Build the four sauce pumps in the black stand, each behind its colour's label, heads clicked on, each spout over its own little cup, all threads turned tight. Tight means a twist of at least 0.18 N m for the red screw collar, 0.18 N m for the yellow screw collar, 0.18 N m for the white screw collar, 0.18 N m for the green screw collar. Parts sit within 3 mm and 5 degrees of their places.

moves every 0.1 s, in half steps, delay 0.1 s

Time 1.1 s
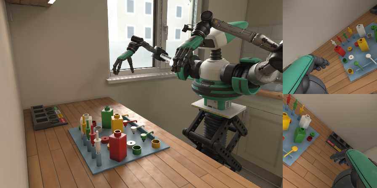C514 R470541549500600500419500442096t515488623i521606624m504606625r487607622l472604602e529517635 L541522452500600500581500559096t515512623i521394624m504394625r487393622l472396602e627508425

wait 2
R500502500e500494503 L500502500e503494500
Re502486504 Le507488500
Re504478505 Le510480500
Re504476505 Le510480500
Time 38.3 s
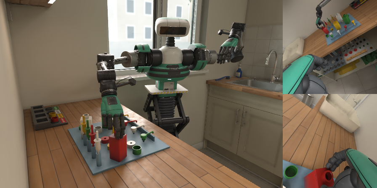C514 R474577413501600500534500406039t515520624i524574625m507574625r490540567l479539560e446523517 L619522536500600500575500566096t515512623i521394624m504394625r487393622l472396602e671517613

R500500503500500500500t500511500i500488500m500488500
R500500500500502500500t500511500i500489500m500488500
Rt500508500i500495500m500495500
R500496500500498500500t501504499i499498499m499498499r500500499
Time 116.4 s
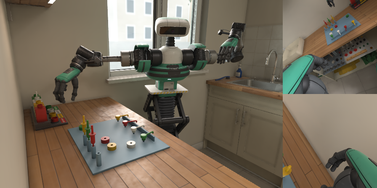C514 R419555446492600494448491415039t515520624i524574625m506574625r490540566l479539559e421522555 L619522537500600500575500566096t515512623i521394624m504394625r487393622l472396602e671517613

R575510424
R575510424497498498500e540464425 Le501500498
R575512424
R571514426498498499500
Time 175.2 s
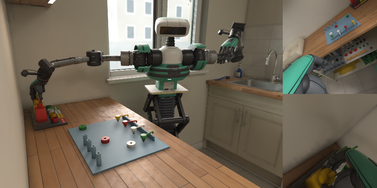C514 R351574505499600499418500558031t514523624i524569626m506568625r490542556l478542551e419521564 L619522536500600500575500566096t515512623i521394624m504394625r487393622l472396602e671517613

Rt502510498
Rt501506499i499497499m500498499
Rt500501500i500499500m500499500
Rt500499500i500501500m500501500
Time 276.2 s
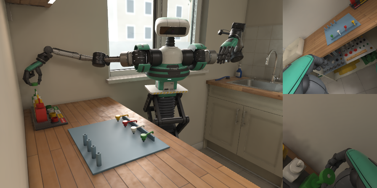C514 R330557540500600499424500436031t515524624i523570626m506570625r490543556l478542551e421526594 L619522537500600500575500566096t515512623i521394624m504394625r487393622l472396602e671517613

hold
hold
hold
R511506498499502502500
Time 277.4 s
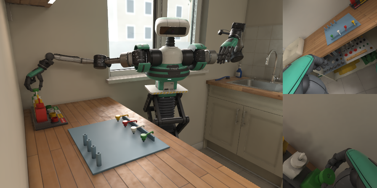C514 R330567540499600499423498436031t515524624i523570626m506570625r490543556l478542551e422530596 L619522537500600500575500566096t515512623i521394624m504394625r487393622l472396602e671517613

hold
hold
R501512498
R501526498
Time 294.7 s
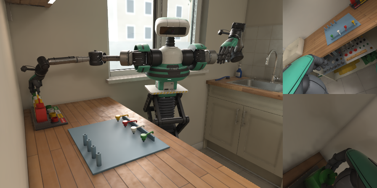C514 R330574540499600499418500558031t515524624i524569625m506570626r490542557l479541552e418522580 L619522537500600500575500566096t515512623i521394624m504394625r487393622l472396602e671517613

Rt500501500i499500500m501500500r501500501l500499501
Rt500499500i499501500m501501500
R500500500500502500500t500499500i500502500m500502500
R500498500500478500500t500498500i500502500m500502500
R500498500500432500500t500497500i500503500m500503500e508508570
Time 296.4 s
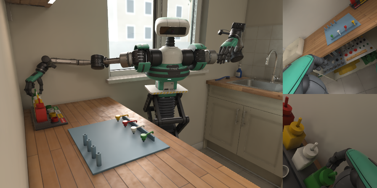C514 R330573540500600499450499413044t515518624i524576625m507576626r490540566l479539559e420530587 L619522536500600500575500566096t515512623i521394624m504394625r487393622l472396602e671517613

hold
hold
R498502499
hold
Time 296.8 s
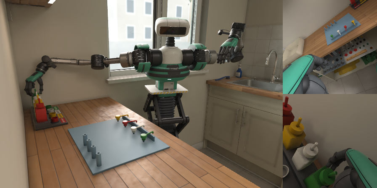C514 R330573540500600499450499414044t515518624i524576625m507576626r490540566l479540559e420530587 L619522537500600500575500566096t515512623i521394624m504394625r487393622l472396602e671517613

R500500500
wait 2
R500498500500498500500t500506500i500494500m500494499
Rt500511500i500489500
R500500500502500501500t500505500i500495500m500494500
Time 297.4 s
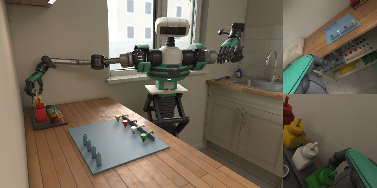C514 R330574540500600499450499413038t515520624i524573625m507573625r490540566l479540559e419529586 L619522537500600500575500566096t515512623i521394624m504394625r487393622l472396602e671517613

R500500500502506501500t500499500i500498500m500495500
R499500502500518500500t501504499i499498499m500498499
R499500502498532499500t502510498i499495499m499497499r500500498l500500498
R499500502500556500500t502511498r500500497
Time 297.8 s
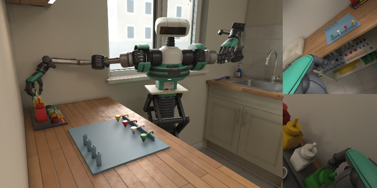C514 R330574540499600500442499418033t514522624i524569625m507571625r490540566l479540559e420530589 L619522536500600500575500566096t515512623i521394624m504394625r487393622l472396602e671517613

R500500500500576500500l501500497
R503500500499586502500t501510498i500494499m500496499r500500497
R501500498497588500500t501511498m500495498r500500497l501501498e503476512
R500500497497590500500t501513497i499493498m500494498l500500498
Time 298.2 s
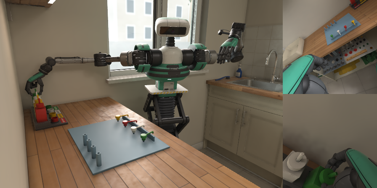C514 R330574540499600500408499461031t515524624i524569625m506571625r490540562l479540556e422527598 L619522537500600500575500566096t515512623i521394624m504394625r487393622l472396602e671517613

R500500497498596499500r500500497l500500498
R500500497498600499500l500500498
R498500499498602499500r500501497l500501498
R500498500500584500500
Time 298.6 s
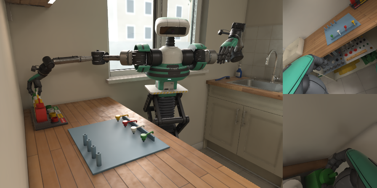C514 R330574540499600499405500531031t514524624i524569625m506571625r490540559l479540553e420522591 L619522537500600500575500566096t515512623i521394624m504394625r487393622l472396602e671517613

R503498500501544498500
Rr500501499l500501499
hold
R502498501500500500500
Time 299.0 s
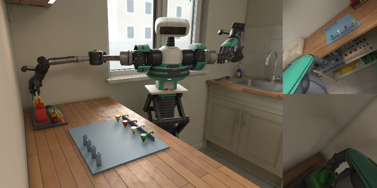C514 R330574540499600499418500557031t514524624i524569625m506571625r490541557l478541552e418521580 L619522536500600500575500566096t515512623i521394624m504394625r487393622l472396602e671517613

R501500498t503512497r500501499l500500499
hold
Rt501507499i500496499m500497499
R500498500500498500500t499501500i500499500m500499500r500499501l500500501
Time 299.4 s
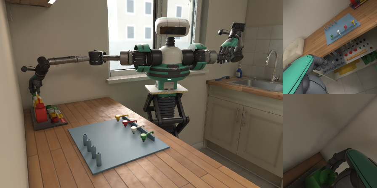C514 R330574540499600499418500557031t515524624i524569625m506571625r490542556l478542551e418521580 L619522536500600500575500566096t515512623i521394624m504394625r487393622l472396602e671517613

Rt499499500i500501500m500501500
R499498502500502500500t500499500i500502500m500502500
R500500500500484500500t500499500i500502500m500503500
R500500500500438500500t500498500i500503500m500503500e507510565
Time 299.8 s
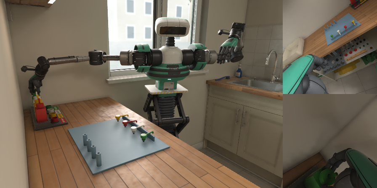C514 R330574540499600499417500556035t514522624i524571625m506573625r490541557l478542552e418521580 L619522537500600500575500566096t515512623i521394624m504394625r487393622l472396602e671517613

R500498503500404500500t500497500i500503500m500503500
R500498503500394500500
R502498501500396500500t500498500i500502500r500500502l500500501
R500498500499402502500t501498500r500500504l501497503
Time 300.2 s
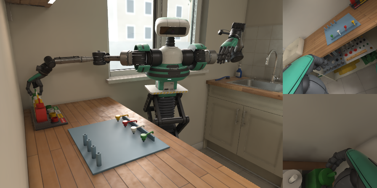C514 R330574540500600500400500491041t514519624i524574625m506576625r490541557l478542552e421524595 L619522537500600500575500566096t515512623i521394624m504394625r487393622l472396602e671517613

R498500499499408502500t501499500r500499503l501499503
R498500499499410502500i500501500
R500500500500412500500r500500502l501498503
R502500501500426500500r500500502l501498503
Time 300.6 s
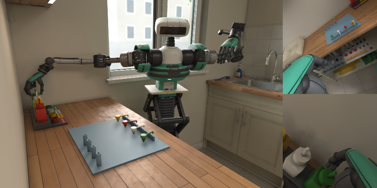C514 R330574540500600500429500430042t515518624i524575625m506576625r490540561l479540555e422529596 L619522537500600500575500566096t515512623i521394624m504394625r487393622l472396602e671517613

R501500498499458502500
Rr500500502l500500502
hold
Rr500500502
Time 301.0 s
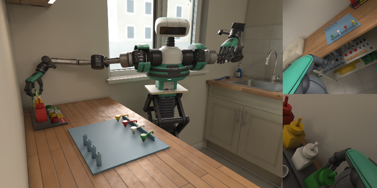C514 R330574540499600499450499414043t515518624i524576625m506576625r491540564l479538558e420530587 L619522536500600500575500566096t515512623i521394624m504394625r487393622l472396602e671517613

Rr500500502l500501501
Rt500502500i500499500m500498500
R500500500500498500500t500507500i500493500m500493500
Rt500501500i500498500m500498500
R500500500500500500500t501506499i499498499m500498499r500500499l500500499
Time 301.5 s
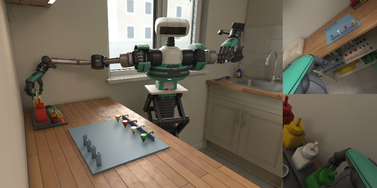C514 R330574540499600499450499413038t515520624i524574625m506573625r491540566l479539559e420529587 L619522537500600500575500566096t515512623i521394624m504394625r487393622l472396602e671517613

R500500500500504500500t501510498i499496499m500496498r500500497l500500497
R500498500500516500500t501514497i499494499m500493498l501500497
R499498502500528500500t501511498r499500497
R500498500500550500500i500495499r499500497l501501498
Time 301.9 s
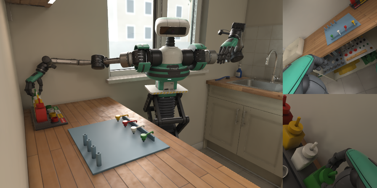C514 R330574540499600499446499416032t515525624i523571625m506572625r491540563l479539557e420530589 L619522536500600500575500566096t515512623i521394624m504394625r487393622l472396602e671517613

R500498500500574500500l500500498
R502500501498586499500t501511498r500500497l500500498
R501498498497588500500l500500498e504470515
R500498497497590500500r500501497l500501498
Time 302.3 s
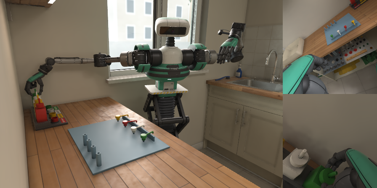C514 R330574540500600500413500452031t515525624i524570625m506571625r490540560l479539555e422527598 L619522537500600500575500566096t515512623i521394624m504394625r487393622l472396602e671517613

R500500497498594499500
R500500497498600499500
R500500497500602500500t502511498r500501498l500501498
R500500500500590500500
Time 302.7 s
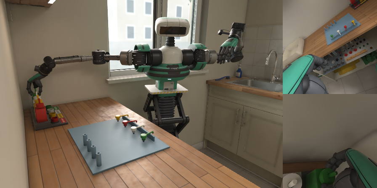C514 R330574540500600499402500519031t514525624i524570625m506571625r490541558l478540553e420521592 L619522537500600500575500566096t515512623i521394624m504394625r487393622l472396602e671517614

R503498500501554498500
R502498501r500502499
hold
R502498501500500500500
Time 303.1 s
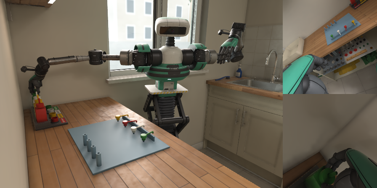C514 R330574540499600499418500558031t515525624i524570625m506571625r490542556l478541551e418521580 L619522536500600500575500566096t515512623i521394624m504394625r487393622l472396602e671517614

hold
hold
hold
R500500500
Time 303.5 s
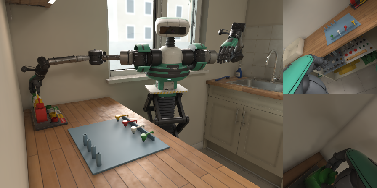C514 R330574540499600499418500558031t515525624i524570625m506571625r490543556l478541551e418521580 L619522537500600500575500566096t515512623i521394624m504394625r487393622l472396602e671517614

R500498500
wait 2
Rt502510498
R500498500500498500500t501504499i500498500m500498500
R500498500500500500500t500499500i500501500m500501500
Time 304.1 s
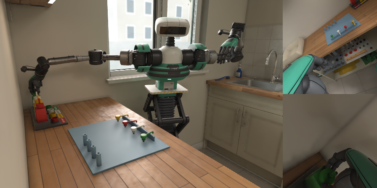C514 R330574540500600499418500558031t515525624i524570625m506571625r490543556l478541551e418521580 L619522536500600500575500566096t515512623i521394624m504394625r487393622l472396602e671517614

R500498500500496500500i500501500
R500498500500462500500t500499500i500502500m500502500e504508542
R500498500500422500500t500498500i500502500m500502500
R500498503500404500500t500497500i500503500m500503500
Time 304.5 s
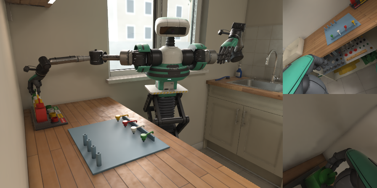C514 R330574540500600500409500540035t515523624i524572625m506573625r490543556l478541551e419521583 L619522536500600500575500566096t515512623i521394624m504394625r487393622l472396602e671517613

R500498503500400500500t500497500i500501500m500501500
R502500501499404502500t500497500i500501500r500498502l500499501
R500500500499408502500m500501500r500499504l500499503
R500500500500410500500t500498500i500501500m500501500r500498507l501498506
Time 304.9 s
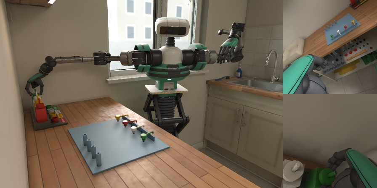C514 R330574540500600500405500470040t515519624i524574625m506575625r490542557l478541551e422524598 L619522537500600500575500566096t515512623i521394624m504394625r487393622l472396602e671517613

R500502500500412500500
R500500500499432502500r500500504
R500500500499466502500r500500502l500500502
Ri500501500r500500502
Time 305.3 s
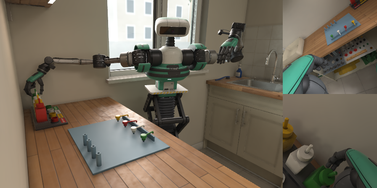C514 R330574540499600500434499424043t515518624i524575625m506576625r490541563l479539557e421529594 L619522537500600500575500566096t515512623i521394624m504394625r487393622l472396602e671517613

Rl500500502
Rr500500502
R500500500500500500500t500506500i499495500m500495500r500499501
R500500500500498500500t500510500i499490500m500489500r500499501
Rt500504500i500499500m500499500
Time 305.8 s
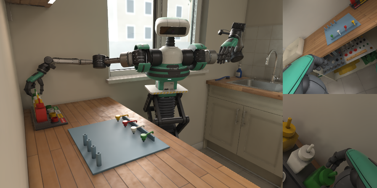C514 R330574540499600500436499424041t515519624i524575625m506575625r490541566l478539559e421530593 L619522537500600500575500566096t515512623i521394624m504394625r487393622l472396602e671517613

R500500500500502500500t501507499i500498500m500498499r500500498l501500498
R500500500500512500500t501512497i499497499m500496498r500500497
R500498500500524500500l501501497
R499498502500544500500t501511498i499494499m499492498r500500497
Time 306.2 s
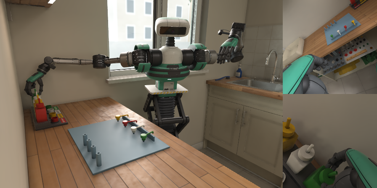C514 R330574540499600500433499425032t515525624i524571625m507572625r490540564l479539558e421530594 L619522537500600500575500566096t515512623i521394624m504394625r487393622l472396602e671517613

R499498502498566499500r500500497l500500498e507480528
R500500500498582499500r500500497l500500498e502482514 Le500500500
R501500498500592500500r500500497l500500498
R501500498500598500500
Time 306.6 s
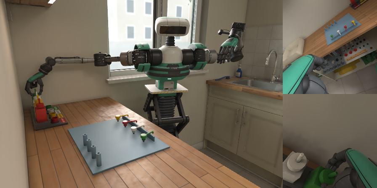C514 R330574540500600499407500462031t515524624i523570625m506571625r490540561l479540555e422526599 L619522537500600500575500566096t515512623i521394624m504394625r487393622l472396602e671516614

R500500497500602500500t501512497i500495499r500501497l500501498
R500500497500604500500
R501500498500572500500
R501498498500530500500r499501499l500501499
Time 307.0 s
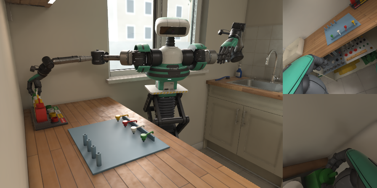C514 R330574540499600499406500535031t515525624i524570625m506571625r491541558l479541552e419521588 L619522536500600500575500566096t515512623i521394624m504394625r487393622l472396602e671517613

R500498503
hold
Rr500501499l500500499
hold
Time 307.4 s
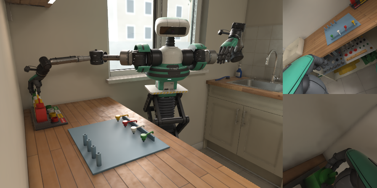C514 R330574540499600499412500547031t515525624i524570625m506571625r490542557l478542552e419521584 L619522537500600500575500566096t515512623i521394624m504394625r487393622l472396602e671517613

Rt500507499i499497500m500496499
Rt500501500i500499500m500499500r500500501l500500501
Rt500499500i500501500m500501500r500499501
R500500500500502500500t500499500i500502500m500502500
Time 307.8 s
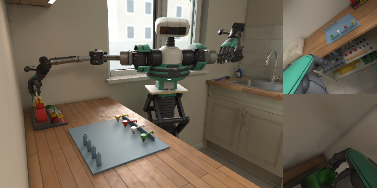C514 R330574540499600499412500547032t515523624i524570625m506571625r490542557l478542551e419521584 L619522536500600500575500566096t515512623i521394624m504394625r487393622l472396602e671517613

R500500500500486500500t500499500i500502500m500502500
R500498500500446500500t500498500i500503500m500503500e508510550
R500498503500412500500t500496500i500503500m500503500
R500498503500398500500t500497500m500502500
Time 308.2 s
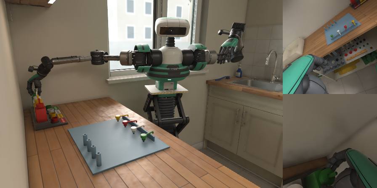C514 R330574540500600499403500523037t515521624i524573625m506574625r490541557l478542552e419522588 L619522536500600500575500566096t515512623i521394624m504394625r487393622l472396602e671517613

R502498501500398500500t500497500r500500501l501500501
R500500500499406502500r500499504l500500503
R498500499499412502500l501498505
R498500499500414500500i500501500l500499503
